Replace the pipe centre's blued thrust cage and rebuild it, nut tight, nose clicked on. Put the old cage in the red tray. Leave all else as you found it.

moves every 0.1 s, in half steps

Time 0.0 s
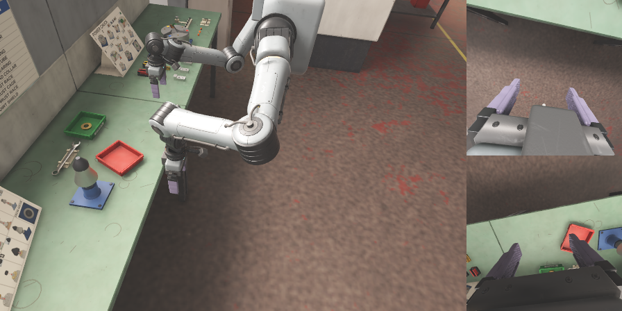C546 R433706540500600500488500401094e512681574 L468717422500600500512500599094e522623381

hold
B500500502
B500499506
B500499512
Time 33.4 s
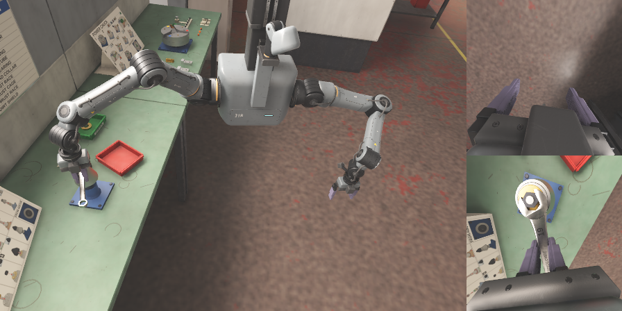C546 R376737434500600499594501535020e443639473 L656803478500600500400500491094e684710540

R528498519503450499500e533496484
R526498523503450499500
R524498526501450498500
R520498528500450500500
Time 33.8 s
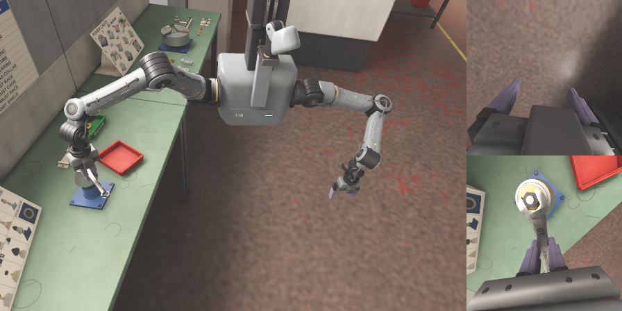C546 R383737439500600499570500571020e450638470 L656803478500600500400500491094e684710540

R517498529502450501500
R513498531503450499500
R510496531503450499500
R507498532502450501500
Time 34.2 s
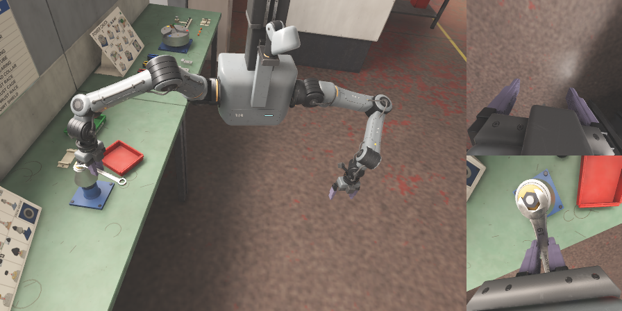C546 R387737446501600499538500592020e456638467 L656803478500600500400500491094e684710540

R505498532502450501500
R501496534502450501500
R499496533502452501500
R496496527502460501500
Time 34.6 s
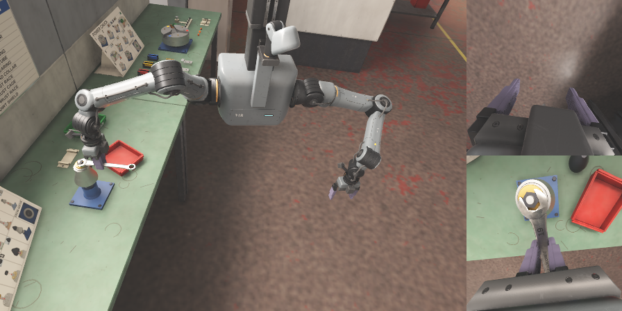C546 R388737453501600499502501600020e459640464 L656803478500600500400500491094e684710540

R495498521502468501500
R495498511500482500500
hold
hold
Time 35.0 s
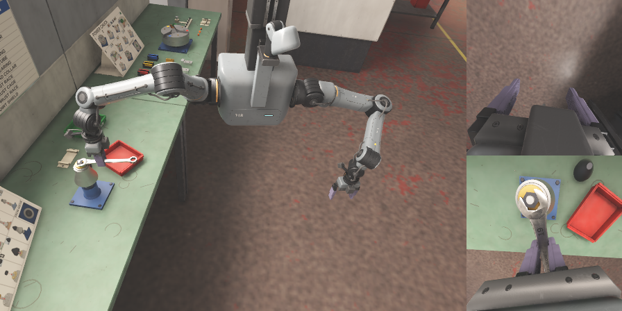C546 R388737456501600500487500599020e459641463 L656803478500600500400500491094e684710540

R498498496501504503500
R501498496501506503500
R510498500500504500500
R523498506
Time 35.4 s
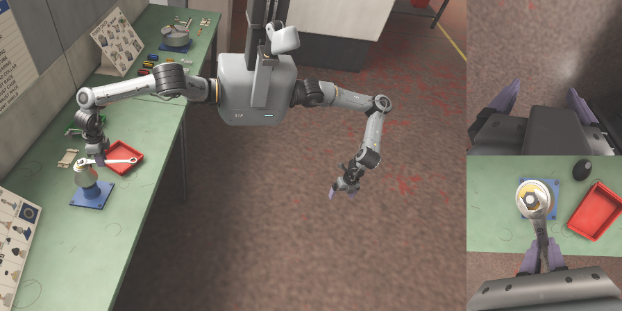C546 R389737456500600500490500599020e460641463 L656803478500600500400500491094e684710540

R529498510
R528498509
R522488507
R513474506
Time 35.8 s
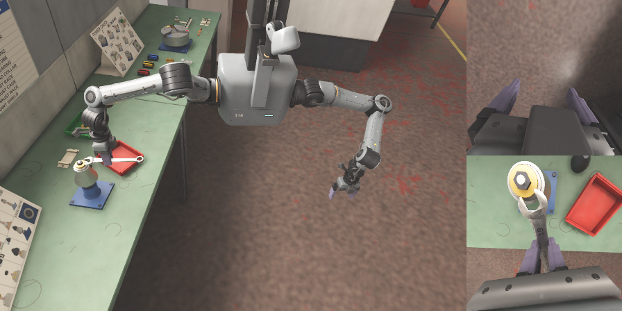C546 R395736458500600500490500599020e466639463 L656803478500600500400500491094e684710540

R500462507500502500500
R484460513500508500500
R455472530500522500500
R430488546500536500500
